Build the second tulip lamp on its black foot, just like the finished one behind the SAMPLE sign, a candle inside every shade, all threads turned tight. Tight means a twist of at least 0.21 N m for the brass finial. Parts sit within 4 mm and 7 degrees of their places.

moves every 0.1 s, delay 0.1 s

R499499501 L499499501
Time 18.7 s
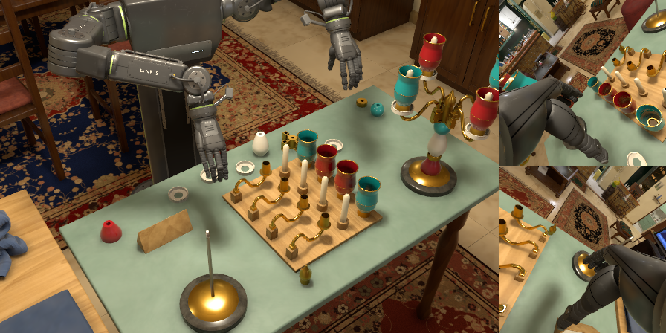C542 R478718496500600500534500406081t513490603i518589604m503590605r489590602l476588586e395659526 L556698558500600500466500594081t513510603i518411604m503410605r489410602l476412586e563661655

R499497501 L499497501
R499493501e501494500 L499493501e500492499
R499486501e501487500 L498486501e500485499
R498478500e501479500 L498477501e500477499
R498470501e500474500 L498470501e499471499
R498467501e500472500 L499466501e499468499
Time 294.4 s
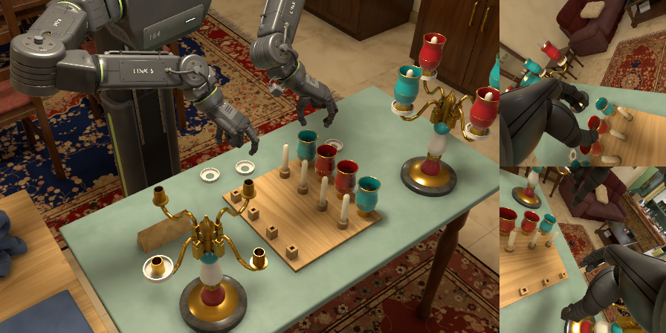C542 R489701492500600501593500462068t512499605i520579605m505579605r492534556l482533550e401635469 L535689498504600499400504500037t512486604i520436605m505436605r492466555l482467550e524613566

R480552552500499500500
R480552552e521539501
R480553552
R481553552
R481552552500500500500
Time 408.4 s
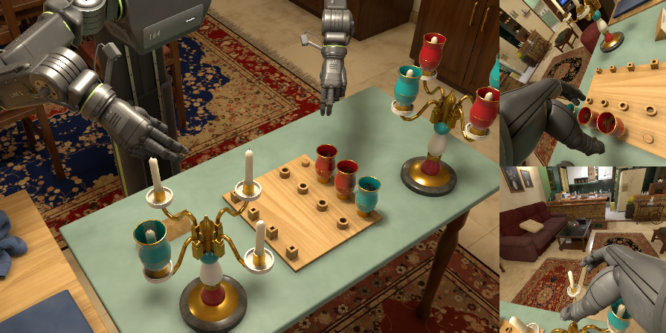C542 R467647432565570531546496411070t513498605i520580605m505580605r492534556l482533550e369648477 L547708544500600500509500600068t513501605i520421606m505421605r492467556l482467550e551652640

R526540562
R525540561502501499500
R525539561501501499500
R525539561501501499500
R525538560501501499500
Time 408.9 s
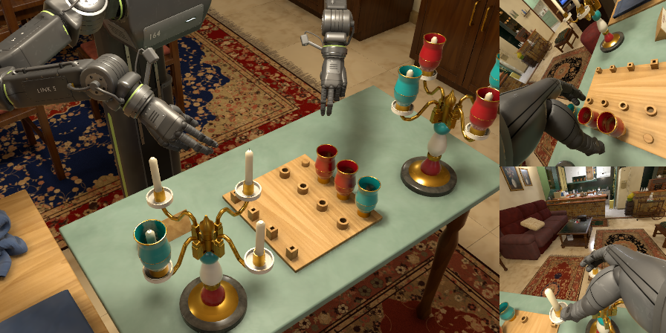C542 R477663455566569530544497410070t513498605i520580605m505580605r492534556l482533550e366651479 L547708544500600500509500600068t513501605i520421606m505421605r492467556l482467550e551652640

R526538560501501499500
R527538559501501499500
R530538557501501499500e532535494
R533538554501502499500e539540495
R537538551501502499500
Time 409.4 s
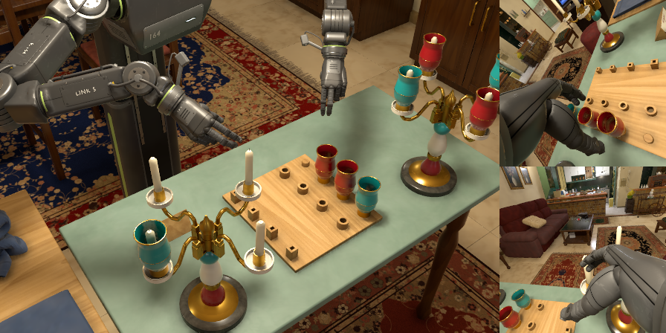C542 R489679478567568530543498410070t513498605i520580605m505580605r492534556l482533550e375663477 L547708544500600500509500600068t513501605i520421606m505421605r492467556l482467550e551652640

R540538548501502499500
R543538546501502499500
R545537545
R546538544501502499500e557545518
R546538544e556541523
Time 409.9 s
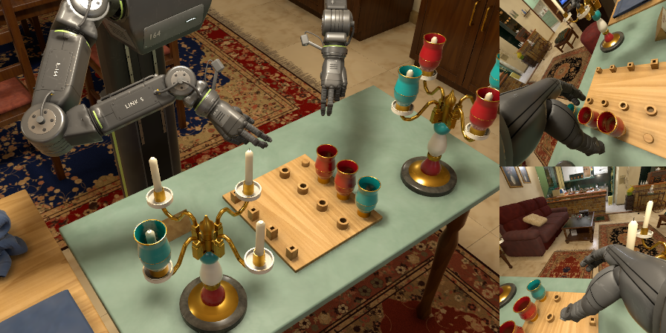C542 R506694496569567529540499408070t513498605i520580605m505580605r492534556l482533550e396682480 L547708544500600500509500600068t513501605i520421606m505421605r492467556l482467550e551652640

R546538543500502499500e554538527
R546538543500502499500e552535531
R546538543500502499500e550531534
R546538543501502499500e549527537
R546538542501502499500e547523540
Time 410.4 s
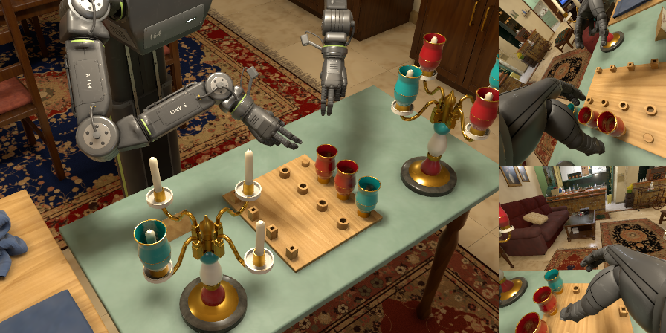C542 R525709512570566528538499407070t513498605i520580605m505580605r492534556l482533550e417695492 L548708544500600500509500600068t513501605i520421606m505421605r492467556l482467550e551652640

R546539542501502499500e546518540
R546539542500502499500e547512540
R544539541500502499500e545509541
R540538537500502499500e540507540
R533537530e532505538
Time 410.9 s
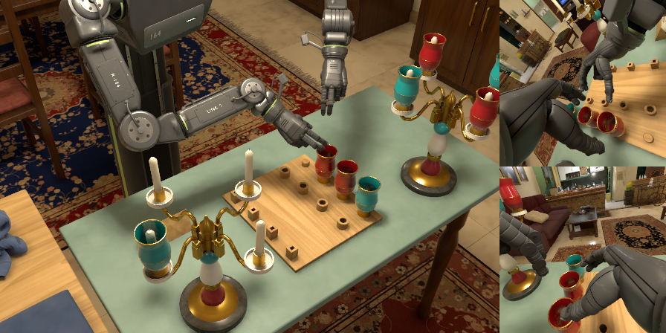C542 R544724529572564527535500406070t513498605i520580605m505580605r492534556l482533550e435701508 L548708544500600500509500600068t513501605i520421606m505421605r492467556l482467550e551652640

R521535520e521505529
R510532511e511504521
R503523503
R500513500
hold
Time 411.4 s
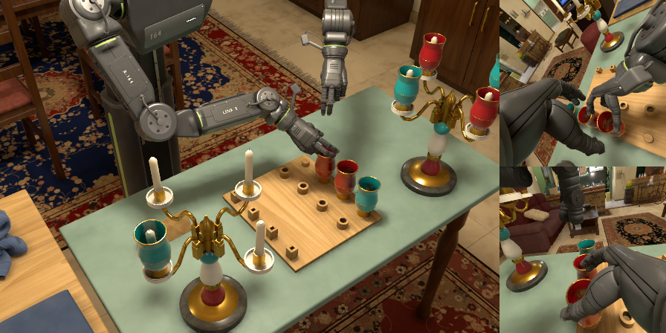C542 R550736534572564526535500406070t513498605i520580605m505580605r492534556l482533550e440703517 L548708544500600500509500600068t513501605i520421606m505421605r492467556l482467550e551652640

hold
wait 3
R498499499
R497499498
R497499497
hold
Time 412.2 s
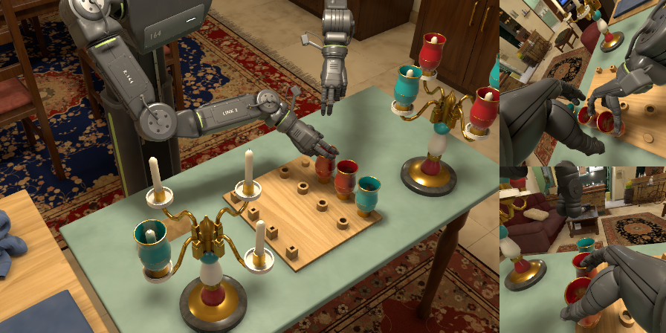C542 R549736534572564526535500406070t513498605i520580605m505580605r492534556l482533550e439703517 L548708544500600500509500600068t513501605i520421606m505421605r492467556l482467550e551652640

hold
R499499500
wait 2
R499508500
R499517500t500502500i500498500m500497500
R498523500t500508500i500492500m500492500
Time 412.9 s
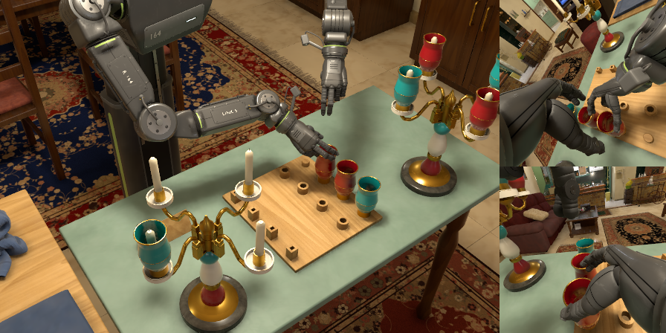C542 R549737533572564526535500406070t513498605i520580605m505580605r492534556l482533550e439703517 L548708544500600500509500600068t513501605i520421606m505421605r492467556l482467550e551652640

R498523501t500511500i500489500m500488500
R498516501t499511500i500489500m500488500
Rt499511500i500490500m500493500
Rt500498500i500501500m500495500
R499501500t500502500i500499500m500498500
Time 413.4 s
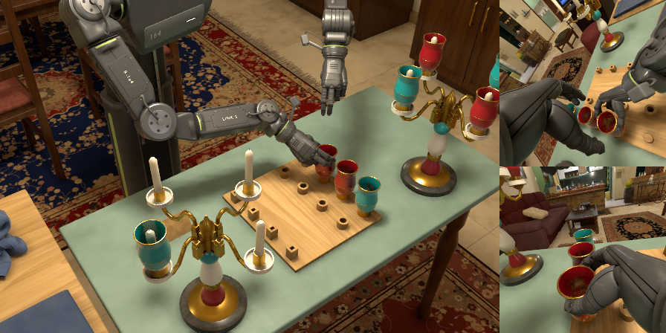C542 R549744534572564526535500406047t513509605i520569606m505567606r492534556l482533550e439704520 L548708544500600500509500600068t513501605i520421606m505421605r492467556l482467550e551652640

Rt500510499i499495500m500495499r500500498l501500499
R499500500t501518498i499491499m500493498l501500498
Rt501518498m500492498r500500497
Rt501519497i499489498m500489497l501500498
Rr500500498l500500498
R498498500i500490499r500500498
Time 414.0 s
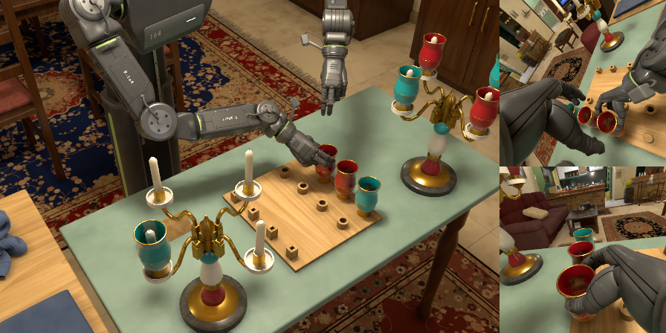C542 R549745534572564526535500406045t513510605i520568605m506566605r492534553l483533547e439704520 L548708544500600500509500600068t513501605i520421606m505421605r492467556l482467550e551652640

R499489500m499490498r500500498l500500498e502497494
R499480500e502495491
R499471500r500500498l500501498e502494489
R498467500e502494489
R497465496r500500498e501493487
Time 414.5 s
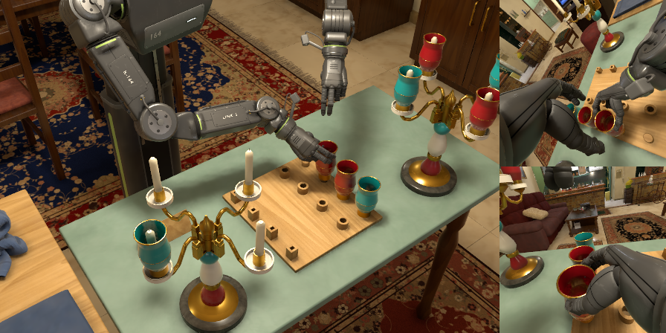C542 R549739534572564526535500406045t513510605i520568605m505566605r492534550l482534545e439703517 L548708544500600500509500600068t513501605i520421606m505421605r492467556l482467550e551652640

R495465491e499493484
R491463478e493490476
R486460465r500501499l500501499e487488467
R481458453e481484460
R478455447501500500500e478481457
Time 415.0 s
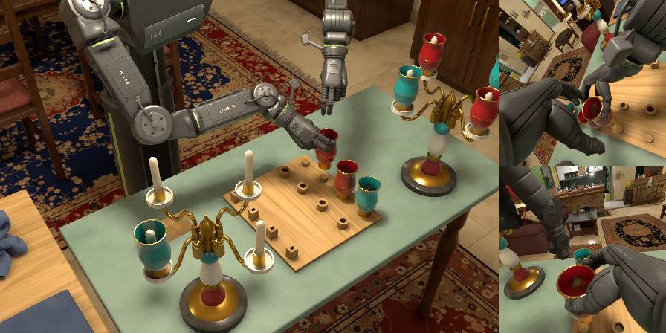C542 R547725526572564526535500406045t513510605i520568605m505566605r492534548l482535543e436699507 L548708544500600500509500600068t513501605i520421606m505421605r492467556l482467550e551652640

R477454444e477478457
R477453443t502519497r499501499e476475459
R477454443500500500500e476473461
R477454443e476471463
R477454443e476469465
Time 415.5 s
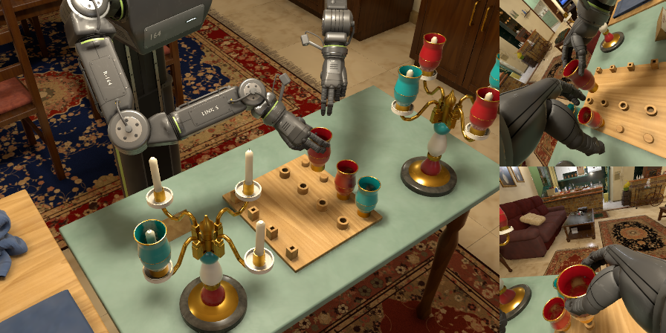C542 R538707504572565527534501406045t513510605i520568605m505566605r491535547l482535543e426690491 L548708544500600500509500600068t513501605i520421606m505421605r492467556l482467550e551652640

R477453443
R477453443500500500500
R477453443
R477453443
R476454443e478466479
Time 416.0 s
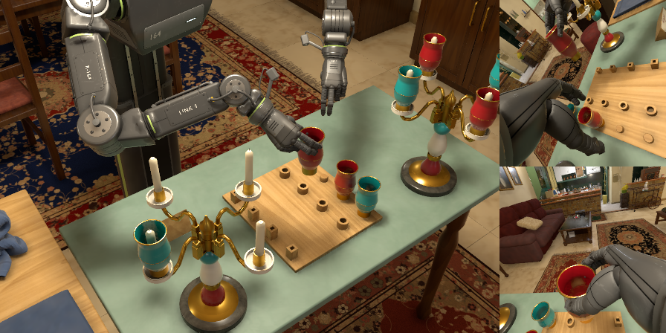C542 R530689482571565527534501406045t513510605i520568605m505566605r491535547l482535543e416678479 L548708544500600500509500600068t513501605i520421606m505421605r492467556l482467550e551652641

R476454444500500501500e479465481
R476454444e481465483
R477453443
R477453443
R477453444
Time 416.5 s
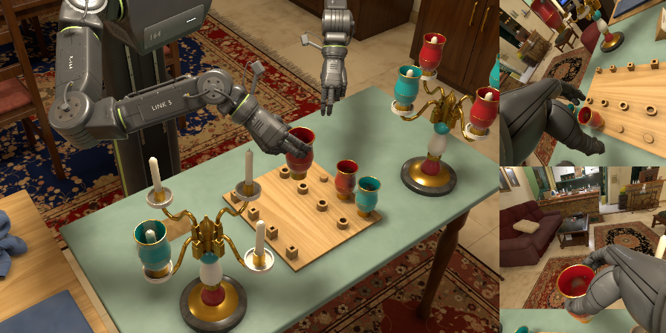C542 R521672459571565527535501406045t513510605i520568605m505566605r491535547l482535543e409665473 L547708544500600500509500600068t513501605i520421606m505421605r492467556l482467550e551652641

R476453444
R477453444
R477453444
R477453444
R477453445500501500500
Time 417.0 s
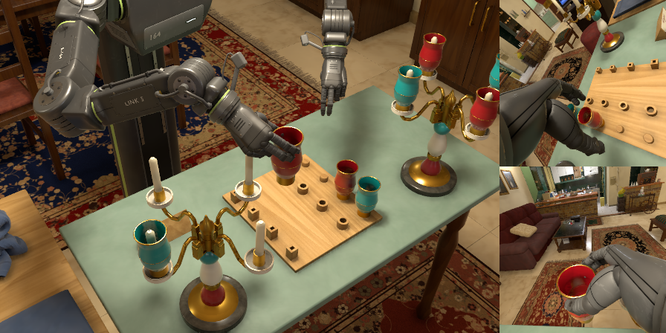C542 R513654437571565527535502406045t513510605i520568605m505566605r491535547l482535543e408654470 L547708544500600500509500600068t513501605i520421606m505421605r492467556l482467550e551652641

R477453445
R477457446
R479475452500500500500
R482495460
R488518474
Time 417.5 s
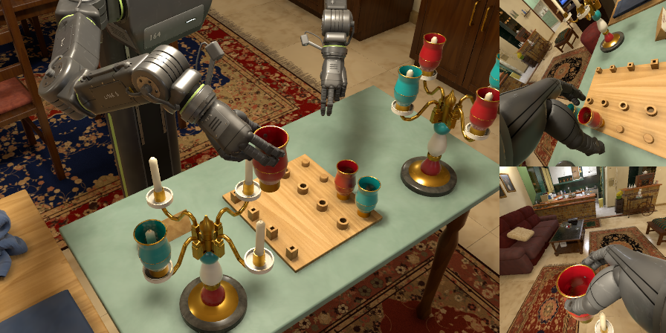C542 R504639415570565528535502406045t513510605i520568605m505566605r491535547l482535543e414644470 L547708544500600500509500600068t513501605i520421606m505421605r492467556l482467550e551652641

R493531486e499509499
R497536495500501501500
R498533500
R498523502
hold
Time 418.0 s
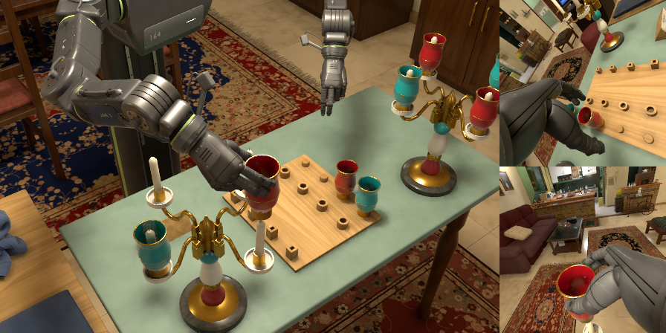C542 R502650410570566528535503406045t513510605i520568605m505566605r491535547l482535543e412648470 L547708544500600500509500600068t513501605i520421606m505421605r492467556l482467550e551652641

hold
hold
hold
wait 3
R500498503
hold
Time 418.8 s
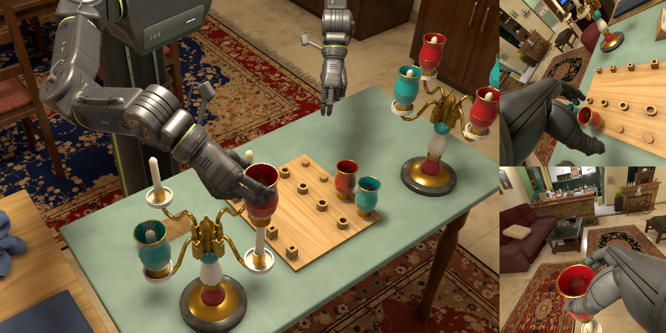C542 R502652410570566527534503406045t513510605i520568605m505566605r491535547l482535543e412649470 L547708544500600500509500600068t513501605i520421606m505421605r492467556l482467550e551652641

hold
hold
hold
R499507502499500501500
R499516502498500502500
R499529502
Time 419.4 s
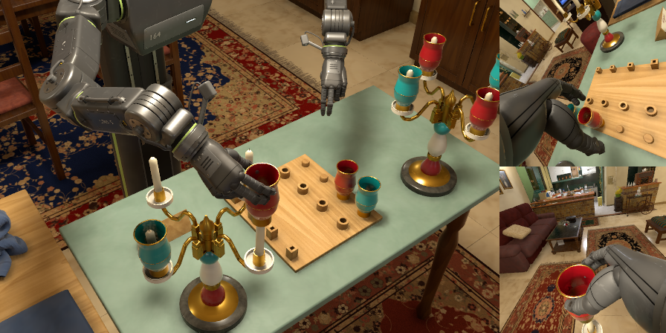C542 R502654410569567527534502406045t513510605i520568605m505566605r491535547l482535543e412650470 L547708544500600500509500600068t513501605i520421606m505421605r492467556l482467550e551652641

R499538502
R498543501
R498543502
R497537502
R498529502
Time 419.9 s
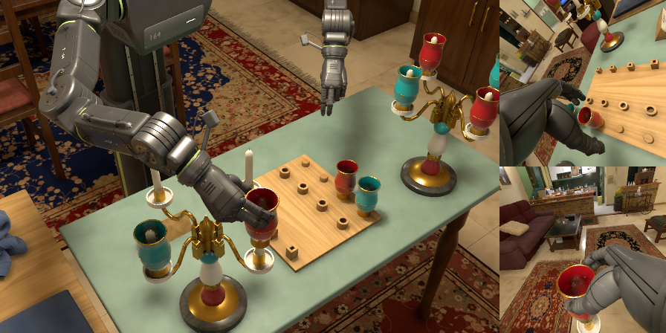C542 R502670410569568526534502406045t513510605i520568605m505566605r491535547l482535543e409658471 L547708544500600500509500600068t513501605i520421606m505421605r492467556l482467550e551652641

R498521502
R498517502
R498515502
R498514501
R499515501
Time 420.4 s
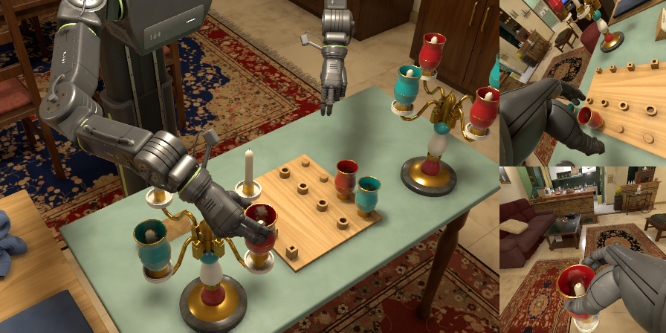C542 R502677411569568526534502406045t513510605i520568605m505566605r491535547l482535543e408662472 L547708544500600500509500600068t513501605i520421606m505421605r492467556l482467550e551652641

R499514502
R499509502
hold
hold
R499500501
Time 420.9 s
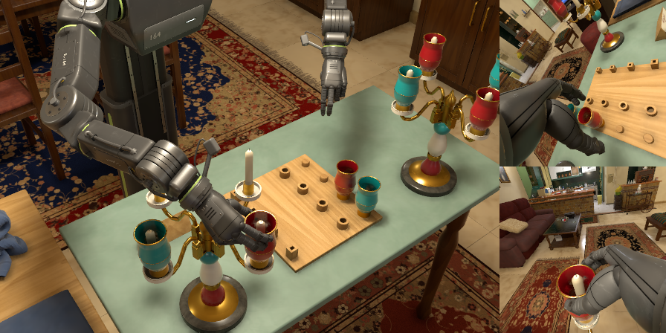C542 R502681411569568526534502406045t513510605i520568605m505566605r491535547l482535543e408663472 L547708544500600500509500600068t513501605i520421606m505421605r492467556l482467550e551652641

hold
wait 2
Rt501512499i500494500m499494499r500501500 L501501499499497502500i500499500m500499500
Rt500502500i500499500m500499500r500501500 L502503496497493504500
Rt500499500i500501500m500501500r500499500 L505506493495488507500
Rt500499500i500501500m500501500r500499500 L506508491493484509500
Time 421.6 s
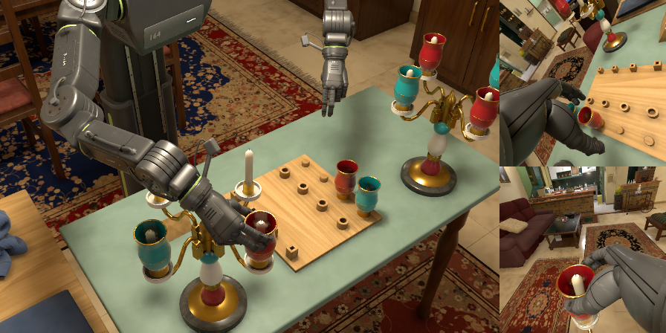C542 R502681411569568526534502406047t514508605i520569605m505567605r491536547l482535543e409663472 L548709543497600497503503600069t513501605i520420606m505420605r492467556l482467550e551653640

Rt500498500i500502500m500502500 L507510490492481510500
R499498501t500498500i500503500m500503500 L507510490491479511500
R499488501t499493500i500507500m500509500r500500502l500500501 L507510489491479511500e499508498
R499477501t499491500i500509500m500512500r500499503l501498503 L507510489491479511500e499508497
R499467502499498500500t499493500l500498504 L508511489491479511500
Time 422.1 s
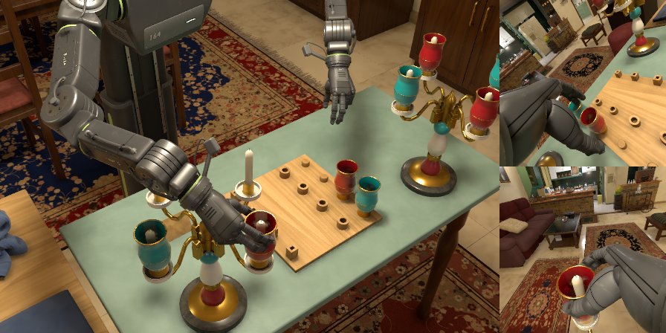C542 R502679411569568526534502406062t513502605i520576606m505576606r492534549l482534544e409662472 L551713538485597484475512596069t513501605i520420606m505420605r492467556l482467550e550656640

R499461502497495501500r500499505l500499502 L508511490491479511500
R498458505494490502500l500500501 L507511490491479511500
R495459509491485503500l500500501 L507511490491479511500
R489473521490481504500r500500502 L507511489491479511500
R482490533488479505500l500500501e476500498 L507511489491479511500
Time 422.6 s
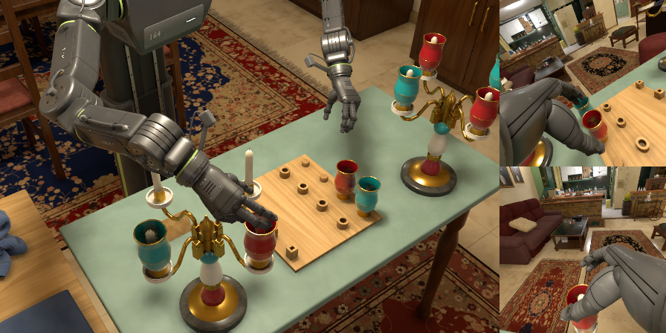C542 R501665413563572530547496412069t512498605i520579606m505580605r492533554l482533547e409656471 L554718533477592467447516583069t513501605i520420606m505420605r492467556l482467550e549663640

R477506543488478505500l500500501e463509501 L507511489491479511500
R474515549488477505500l501500501e458512503 L507511490491479511500
R473520552488477505500r500500501l501500501 L506511489491479511500
R473521553489476505500l500500501 L506511489491479511500
R473521553489476505500l500500502 L506511489491479511500
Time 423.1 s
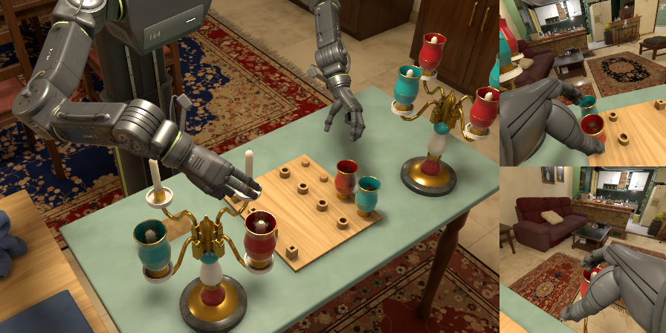C542 R491669431548581533571486431069t512498605i520579606m505580605r492533555l482533549e393660472 L557722527475583450424515563069t513501605i520420606m505420605r492467556l482467550e545674638

R472521553489476505500 L507511489491479511500
R472521554488477505500 L507511489491479511500
R472522554488477505500 L506512489491478511500
R473521554489477505500 L506512490491478511500
R473522554489477505500 L505513491491479510500
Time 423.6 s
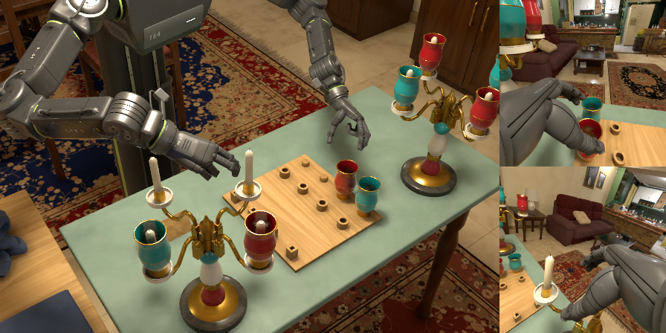C542 R480678451533589531589482459069t512498605i520579606m505580605r492533556l482533550e378661476 L560726522480572434407508537069t513501605i520420606m505420605r492467556l482467550e539686634

R473522554489477506500 L505515492492481509500
R472522555488477506500 L504517493493484508500e482524486
R472522555488477506500 L503521495
R472522555489477505500 L501524497
R473522555489477505500 L500519499
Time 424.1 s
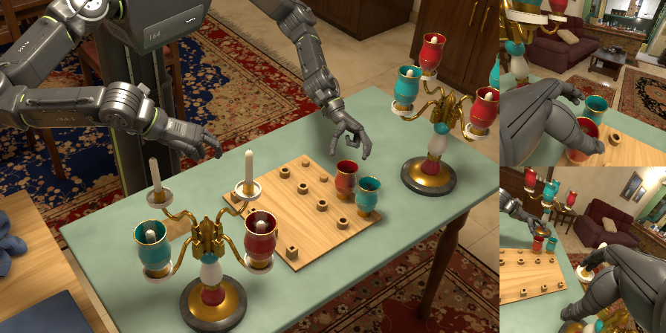C542 R469687471518596522598484490069t512498605i520579606m505580605r492533556l482533550e366658480 L562733519486565425402500518069t513501605i520420606m505420605r492467556l482467550e532695630

R473522554489477505500 L499512500500499500500
R473523553488477506500
R475525550488477506500
R479531542489477505500
R484536534489478505500
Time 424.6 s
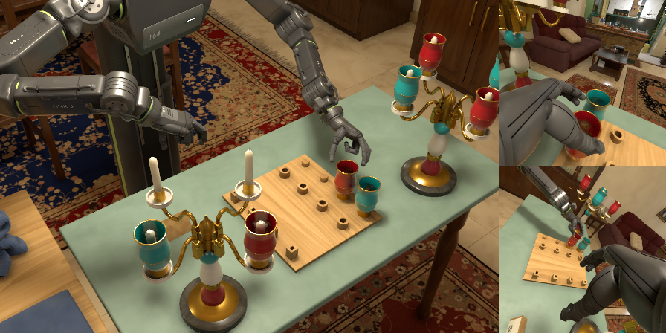C542 R459697490506599509597492523069t512498605i520579606m505580605r492533556l482533550e360654483 L561736519487565425401500517069t513501605i520420606m505420605r492467556l482467550e531697629

R490537522491481504500
R495532513492485504500e509513497
R497522507
R498511503497495501500 L500499501
hold
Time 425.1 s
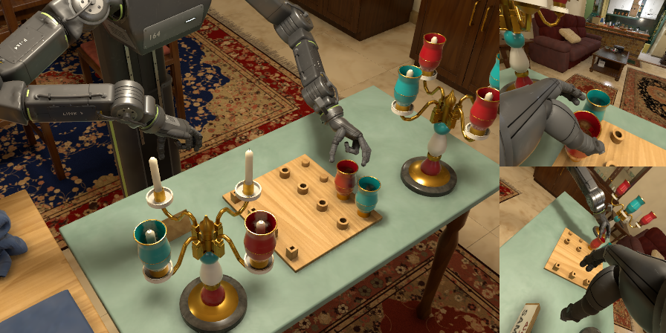C542 R456708496500600500591500541069t512498605i520579606m505580605r492533556l482533550e362657483 L562736519487565425401500517069t513501605i520420606m505420605r492467556l482467550e531697629

R499500502500499500500
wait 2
R500500501
hold
L501499501
hold
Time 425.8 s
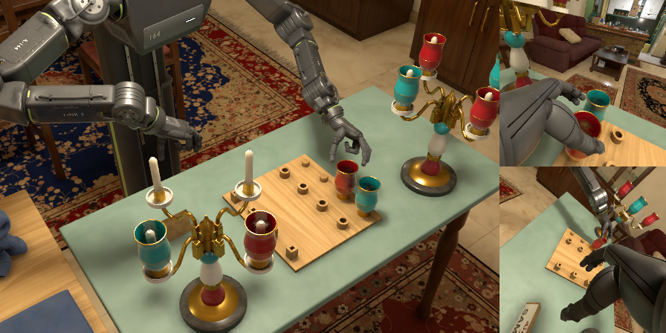C542 R456708496500600500591500542069t512498605i520579606m505580605r492533556l482533550e362658482 L562736519487565425401500517069t513501605i520420606m505420605r492467556l482467550e531697629

hold
hold
hold
L500508502
L499517502t500497500i500501500m500503500
L499524502499500500500t500492500i500507500m500508500
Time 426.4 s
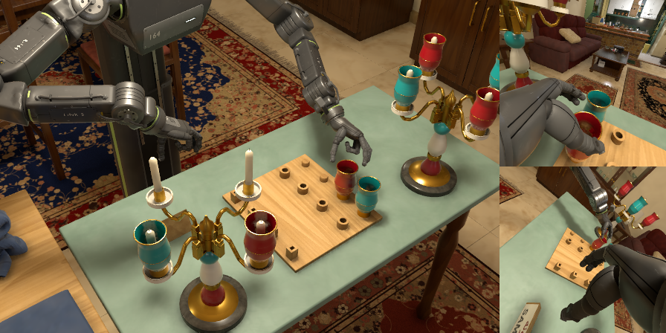C542 R456708496500600500591500542069t512498605i520579606m505580605r492533556l482533550e362658482 L562737519487565425402500517069t513501605i520420606m505420605r492467556l482467550e530698629

L499525502t500488500i500510500m500512500
L499518502t500489500i500510500m500512500
Lt500490500i500510500m500507500
L500504501t500502500i500497500m500505500
Lt500497500i499500500m500501500
